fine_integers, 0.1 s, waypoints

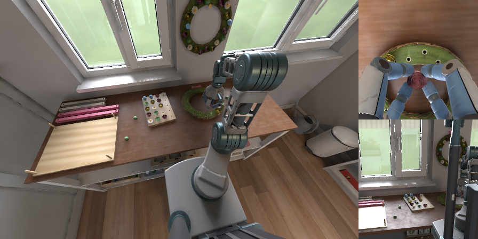R 488 -165 894, 0 1 -100, 74 67 1, 27, tips 0 -23 156, 20 0 157, 0 23 157, -26 0 157. Base. Camera 10 147 1490, 56 -12 -82, -21 -98 0
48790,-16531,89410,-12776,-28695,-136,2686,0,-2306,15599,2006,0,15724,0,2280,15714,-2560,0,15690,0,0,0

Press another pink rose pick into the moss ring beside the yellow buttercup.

48475,-18056,88731,-12848,-28677,-55,1200,0,-705,14899,-894,100,14124,100,-620,14115,240,100,14190,30,0,1
